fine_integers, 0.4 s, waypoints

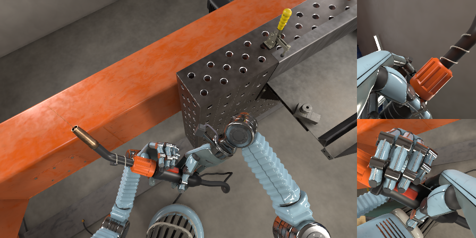R 351 -40 167, -98 18 -8, 15 45 -88, 20, tips 17 72 127, 25 113 127, 6 104 126, -11 113 122, -27 126 106. L 373 27 201, -75 -48 45, -64 37 -68, 58, tips 17 -50 129, 25 -128 127, 6 -122 127, -12 -122 122, -27 -124 106. Camera 337 -86 790, 32 15 -94, 24 -97 -7
35136,-4048,16671,-9965,-13664,6786,2042,1701,7151,12656,2510,11263,12662,636,10424,12593,-1119,11324,12157,-2722,12632,10599,37297,2711,20144,-1736,-11824,12655,5820,1688,-5019,12912,2464,-12780,12724,612,-12197,12740,-1179,-12159,12236,-2747,-12364,10630

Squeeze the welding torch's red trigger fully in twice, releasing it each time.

35076,-4037,16916,-10017,-13750,6775,538,1816,8419,12342,2353,9287,12359,623,10301,12613,-1124,11098,12116,-2652,12262,10693,37153,2722,20176,-1763,-11845,12614,4356,1642,-6498,12780,2388,-11145,12617,628,-11746,12637,-1151,-11314,12190,-2745,-12345,10633
